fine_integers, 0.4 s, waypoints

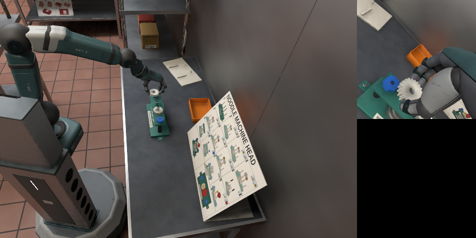R 288 -422 144, 0 0 -100, 44 -90 0, 35, tips 15 21 124, 24 71 125, 6 71 125. Base. Camera -544 -612 883, 68 5 -73, 15 -99 7
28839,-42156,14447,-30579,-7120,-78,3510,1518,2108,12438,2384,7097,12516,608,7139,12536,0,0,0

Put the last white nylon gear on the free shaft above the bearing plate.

25941,-44108,13251,-30843,-6196,18,2016,1625,3693,12124,2279,6285,12341,597,6319,12311,-5,-1,-3
